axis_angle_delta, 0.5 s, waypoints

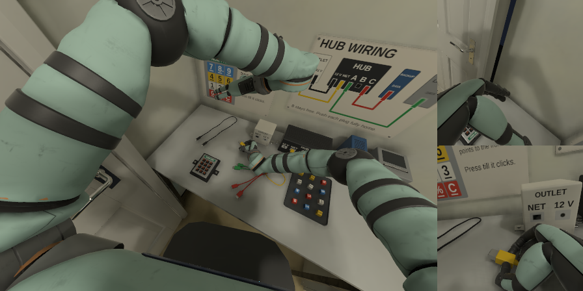R 587 -11 3, 43 67 -60, 84 -55 0, 5, tips 15 26 90, 15 50 91, 5 36 60. L 542 65 356, 77 39 -51, 56 -80 24, 81, tips 13 10 103, 18 -89 104, 3 -90 105. Base. Head 11 49. Camera 107 14 617, 59 13 -80, 19 -98 -1

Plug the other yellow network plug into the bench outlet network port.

right position: -0.1 0.1 1.8; rotation: 0.97 0.02 -0.23 0.1; gripper: 0.0; thumb: 0.1 0.6 -0.3; index: 0.1 -0.7 -0.3; middle: 0.0 0.0 -0.4
left thumb: 0.0 0.0 0.0; index: 0.0 0.0 0.0; middle: 0.0 0.0 0.0
base: 0.0 0.0 0.0
